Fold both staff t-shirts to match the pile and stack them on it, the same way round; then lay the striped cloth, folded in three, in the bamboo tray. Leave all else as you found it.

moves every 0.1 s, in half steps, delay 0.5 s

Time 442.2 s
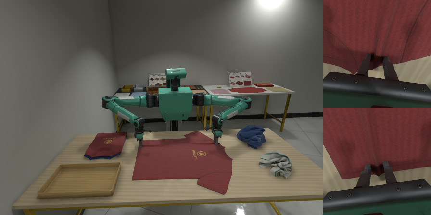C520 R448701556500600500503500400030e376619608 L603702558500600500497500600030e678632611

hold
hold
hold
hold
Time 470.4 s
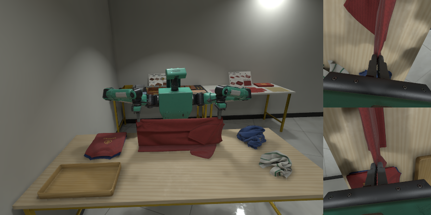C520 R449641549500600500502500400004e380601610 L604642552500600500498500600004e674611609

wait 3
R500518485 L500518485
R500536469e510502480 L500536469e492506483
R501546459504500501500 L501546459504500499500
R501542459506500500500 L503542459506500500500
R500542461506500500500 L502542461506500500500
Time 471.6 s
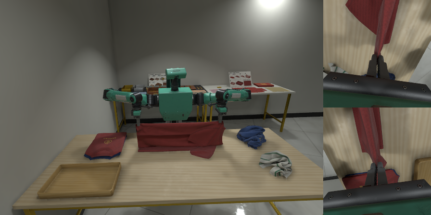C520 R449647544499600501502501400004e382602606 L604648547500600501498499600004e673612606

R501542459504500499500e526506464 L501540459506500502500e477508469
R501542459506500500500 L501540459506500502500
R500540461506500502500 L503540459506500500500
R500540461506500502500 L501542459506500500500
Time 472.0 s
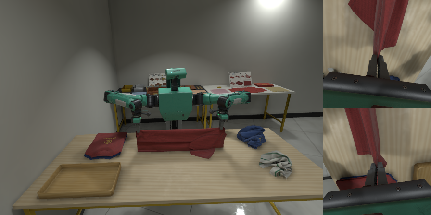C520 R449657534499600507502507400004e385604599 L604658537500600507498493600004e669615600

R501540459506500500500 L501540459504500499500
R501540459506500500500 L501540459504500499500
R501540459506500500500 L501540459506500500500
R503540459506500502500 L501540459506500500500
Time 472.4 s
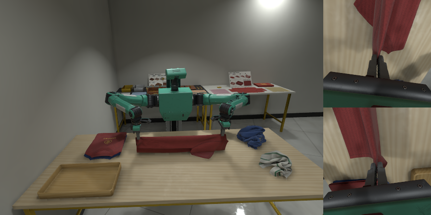C520 R449666525500599512502512401004e390605592 L605667528500599512498488599004e665617594

R501540459506500502500 L501540459506500500500e464514465
R500540461504500499500 L501540459504500499500
R500540461504500499500 L501540459504500499500
R501542459506500500500 L501540459506500500500
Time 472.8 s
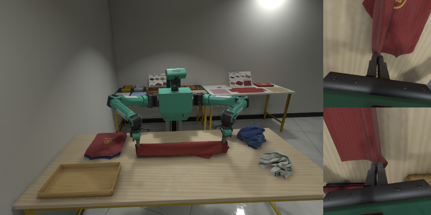C520 R450675516499599517502517401004e396609584 L605676519500599516498484599004e660621587

R501542459506500502500 L501538459506500502500
R501540459504500501500 L501540459504500501500
R501538459504500501500 L501538459502500501500
R501538457 L499538456
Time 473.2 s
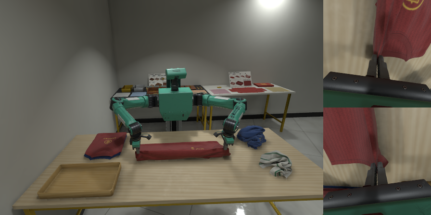C520 R450684507499598521502521402004e403613576 L605685510500598521497479598004e653624580

R501538459 L501536459
R500524475 L501522473
hold
hold
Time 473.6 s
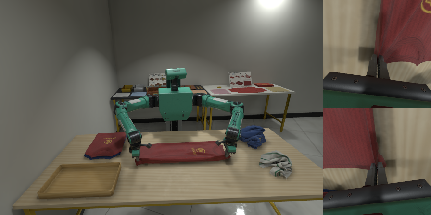C520 R450693498499597525502525403004e412620569 L605694501499597525498475597004e645629573

hold
hold
hold
hold
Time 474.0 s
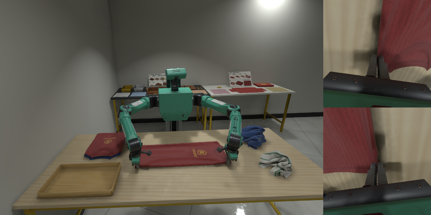C520 R450700491499596527502527404004e421626563 L605701494499597526498474597004e636634568

hold
hold
hold
R499498502500500500520 L499498502500500500520
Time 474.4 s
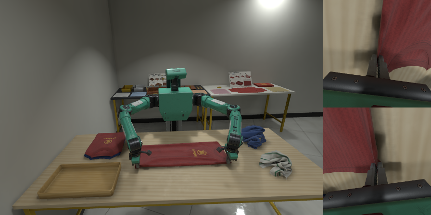C520 R450699491499597526502526403004e421626563 L605700494499597525498475597004e636634568

hold
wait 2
R501488498 L501490498e484492491
R501474488e525494490 L501474488
R500460484e530486489 L500458484
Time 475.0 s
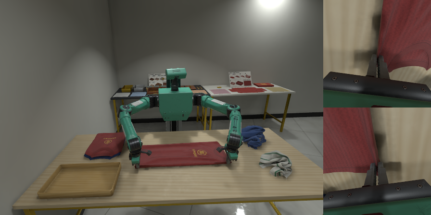C520 R450699491499597526502526404006e421626563 L605700494499597525498474597004e636634568

R501454488 L499454489
R502452494 L499452496
R501450498 L501452498
R500460500 L500462500
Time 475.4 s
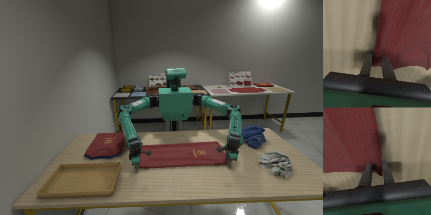C520 R450699491499596526502526404024e421626563 L606700494499597526498474597024e636633568

L500480500
L499494502
hold
R501498502
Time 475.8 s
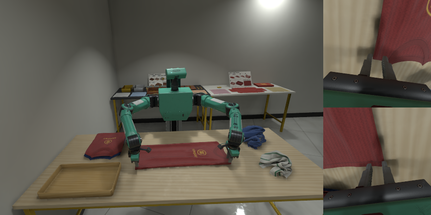C520 R450691488499596526502526404024e424622562 L605692491499597526498474597024e633628566

hold
hold
R501496504 L501496504
hold
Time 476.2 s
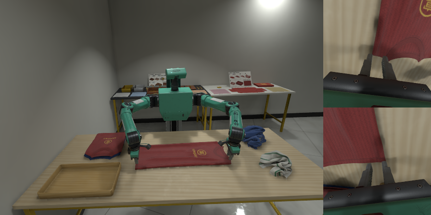C520 R450686487499596526502526404024e425620562 L606687490499597526498474597024e632626566

R501496504
hold
hold
R515484506487508501537 L481484516488492497537
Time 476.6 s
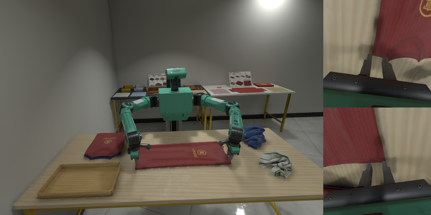C520 R450686487499596526502526404024e425620562 L605687491499597526498474597024e632626566

R531468508475516501500 L465468530476484496500
R540456515468522502500 L458456542469480498500
R542460513468522502500 L456458542469478498500
R547474511477526502500 L452472541478476498500
R552488508485530500500 L447486544486472498500
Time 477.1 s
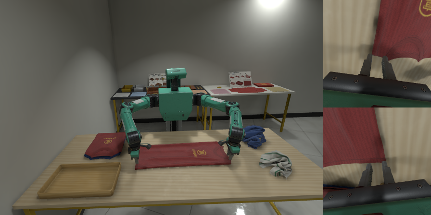C520 R451685487499596526502526404024e425620562 L606687491499597526498474597024e633626566

R559498505494534500500e526488488 L444498547494468500500e502488507
R562502506498536499500e538490483 L441502550498464501500
R566504509500536500500 L438504554500464500500
R564504509500536500500 L438506554500464500500
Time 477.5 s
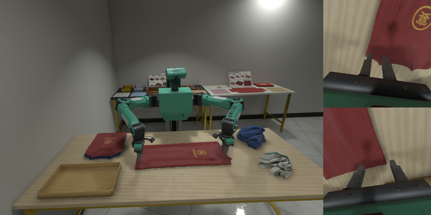C520 R458678489500600506489506401061e416612568 L598679497500600507484494599032e645621574

R562504506500538500500 L438506554500464500500
R562506506501538498500 L438506552499464502500
R562506508501538498500 L438506552499464502500
R562506508500536500500 L436506553500462500500e475492485
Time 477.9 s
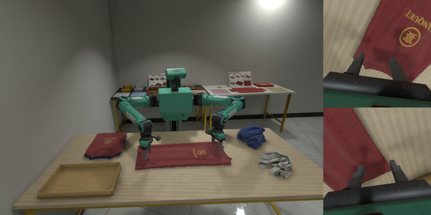C520 R470678490499600500466500406061e419608568 L586678506500600500463500593061e647618576

R564504509500536500500 L436506553500462500500e473490484
R564504507498538499500 L436506553500464500500e471490484
R562506506498538499500 L440508552502464501500
R564506507500536500500 L438506552500464500500
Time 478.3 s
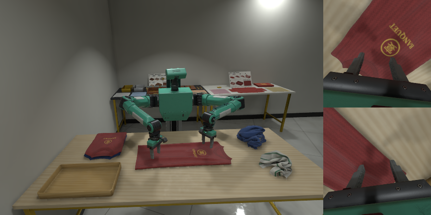C520 R483679492499600500442500419061e427607564 L573679517501600499440501580061e645618575

R564506509500536500500 L438506552499464502500
R564504509500538500500 L438506554499464502500
R564504509500538500500e557502488 L438506554500462500500
R564504507501538498500e558500491 L436506553500462500500
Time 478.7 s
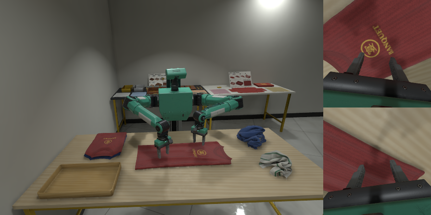C520 R496680493499600500422500437061e435606561 L559681528501600499421501562061e640615572

R562504506499536498500 L437506551499464502500
R561508506498536499500 L439508550499464502500
R556518507500534500500 L444518547500466500500e449496482
R550532507500530500500 L452534541500472500500
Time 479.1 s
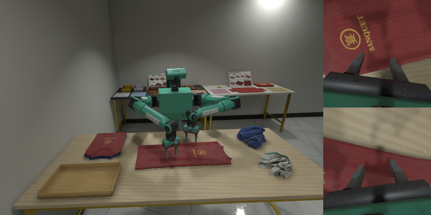C520 R509682494499600500408499460061e445606559 L547682538500600500408500539061e633614569

R530560504500518500500 L471562523500484500500
R514580502 L489580510
R502562501500502500500 L499560502
R499522502 L499520502
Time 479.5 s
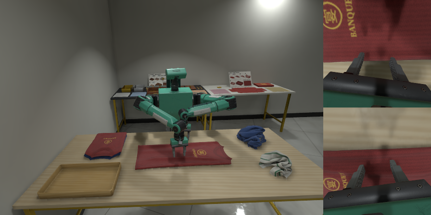C520 R521683495500600500402500482061e456606558 L535683547500600500401500517061e623613564

L499498504
hold
hold
hold
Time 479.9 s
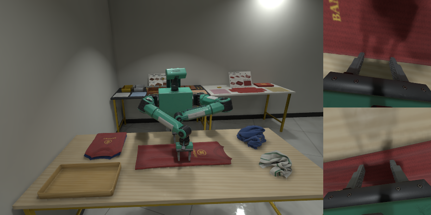C520 R530695496499600501400499500061e464613556 L527696554501600500400501500061e616618561

R498500499 L501500498
hold
hold
hold
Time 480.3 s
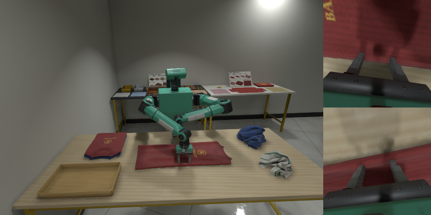C520 R530698496500600500400500500061e464614555 L527698554500600500400500500061e616619561

R499506502 L500506500
R499512502 L499512498
R499516504 L499516498
R499514504 L498516499
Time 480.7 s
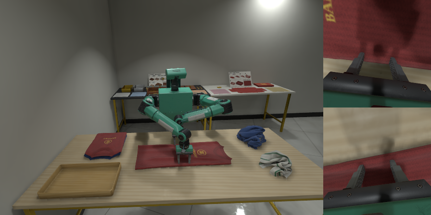C520 R530698496500600500400500500061e464614555 L527698554500600500400500501061e616619561

R497510503
R498506501 L500510500
hold
hold
hold
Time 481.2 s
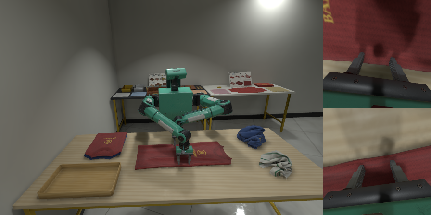C520 R530700496500600500400500500061e464615555 L527700553500600500400500500061e615621560

R499506502500500500490 L500508500499498498490
R499506502500500500490 L500508500499498498490
R498504501500500500490 L500508500500500500490
R498504501500500500490 L502508501501500498490
R499504502500500500490 L502508501501500498490
